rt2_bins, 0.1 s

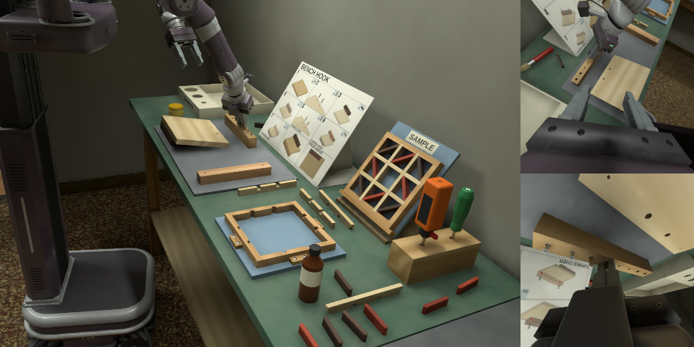R 552 44 65, 26 42 -87, -85 52 0, 6. L 383 171 238, 36 -56 -75, -83 -56 1, 60. Base. Camera 323 -1449 637, 18 87 -45, 98 -17 6

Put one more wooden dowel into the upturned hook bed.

0 127 128 132 128 128 128 255 128 128 128 128 128 128 93 128 128 128
